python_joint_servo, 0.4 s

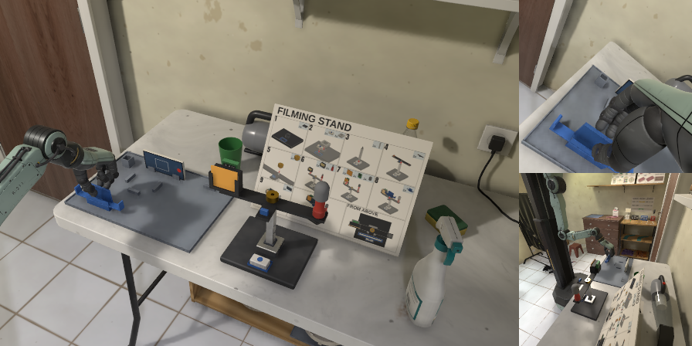R joints -7 -10 115 -1 -69 2, 506 69 67, 0 0 -100, 100 10 0, 20, tips 20 37 149, 31 76 150, 8 75 150, -13 48 79. Torso joints 673. Camera -86 -783 862, 68 39 -62, 51 -86 2
arm.servo_j([-0.127, -0.168, 2.014, -0.024, -1.198, 0.032])
arm.gripper.move(0.020)
arm.move_thumb(0.020, 0.037, 0.149)
arm.move_index(0.031, 0.076, 0.150)
arm.move_middle(0.008, 0.075, 0.150)
arm.move_ring(-0.013, 0.048, 0.079)
torso.move(0.673)

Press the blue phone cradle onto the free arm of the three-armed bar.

arm.gripper.move(0.010)
arm.move_thumb(0.019, 0.041, 0.149)
arm.move_index(0.031, 0.070, 0.150)
arm.move_middle(0.008, 0.071, 0.150)
arm.move_ring(-0.013, 0.048, 0.080)
